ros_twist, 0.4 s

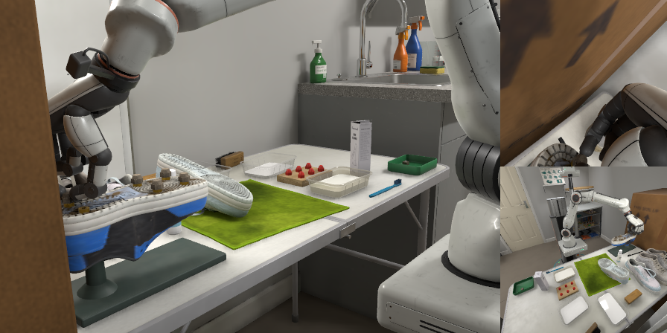R 498 526 856, 3 0 -100, 94 35 3, 1, tips 24 49 154, 26 81 157, 9 62 100, -14 58 88, -30 56 80. Base. Camera -164 844 1072, 66 -71 -24, -73 -68 -3

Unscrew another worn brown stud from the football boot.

twist: {linear: {x: 0.002, y: 0.004, z: -0.002}, angular: {x: 0.00, y: 0.02, z: 0.93}}
gripper: {position: 0.000}
thumb: {thumb_x: 0.000, thumb_y: 0.000, thumb_z: 0.000}
index: {index_x: 0.000, index_y: 0.000, index_z: 0.000}
middle: {middle_x: 0.000, middle_y: 0.000, middle_z: -0.004}
ring: {ring_x: 0.000, ring_y: 0.000, ring_z: 0.000}
little: {little_x: 0.000, little_y: 0.000, little_z: 0.000}
cmd_vel: {linear: {x: 0.000, y: 0.000}, angular: {z: 0.000}}
